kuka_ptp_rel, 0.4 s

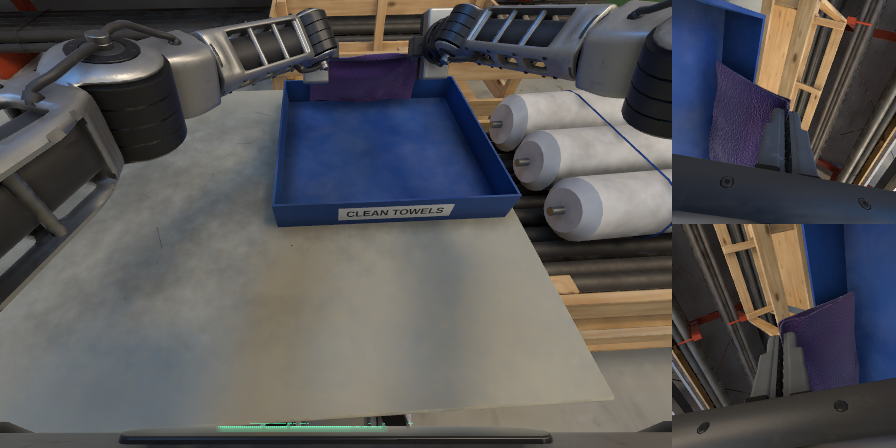R joints 91 17 -114 45 -121 25 -32, 779 -181 952, 86 5 -51, -51 -3 -86, 3. L joints 85 -3 -100 32 -138 42 -22, 766 44 951, 86 4 -51, 51 3 86, 3. Torso joints 378. Base. Head 0 54. Camera 113 0 1241, 58 0 -81, 0 -100 0

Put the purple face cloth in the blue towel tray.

R: PTP_REL {A1 0.12, A2 3.93, A3 -0.21, A4 9.09, A5 -6.65, A6 3.76, A7 7.56}
R: GRIP(1.6)
L: PTP_REL {A1 -0.26, A2 4.18, A3 -0.96, A4 10.43, A5 -1.89, A6 5.29, A7 5.21}
L: GRIP(1.4)
